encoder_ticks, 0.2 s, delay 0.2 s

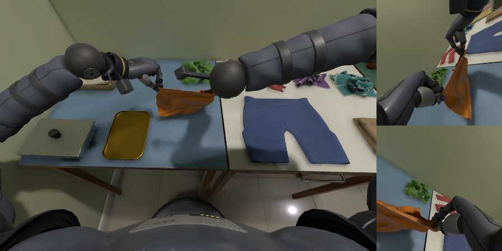R joints 112 29 -114 127 49 -87 116, 507 -96 145, 23 -5 -97, 95 -22 24, 0, tips 16 39 126, 26 49 125, 9 51 127, -10 43 56, -22 42 51. L joints 60 52 -55 122 63 -59 20, 509 104 148, 18 -17 -97, -68 69 -25, 0, tips 15 -43 125, 26 -52 126, 4 -49 126, -10 -43 56, -22 -42 51. Torso joints 617. Base. Head 0 57. Camera 120 0 515, 54 0 -84, 0 -100 0
3319,2377,751,3488,2611,1056,3366,0,16,39,126,26,49,125,9,51,127,-10,43,56,-22,42,51,2728,2640,1421,3440,2769,1376,2272,0,15,-43,125,26,-52,126,4,-49,126,-10,-43,56,-22,-42,51,617,0,0,2048,2047,2700

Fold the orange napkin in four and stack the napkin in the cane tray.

3268,2382,719,3547,2543,1041,3413,0,17,61,118,21,39,121,5,41,121,-11,43,56,-21,41,51,2660,2671,1402,3500,2700,1398,2311,0,17,-64,118,21,-38,120,6,-39,121,-10,-43,56,-22,-42,51,618,0,0,2048,2047,2699
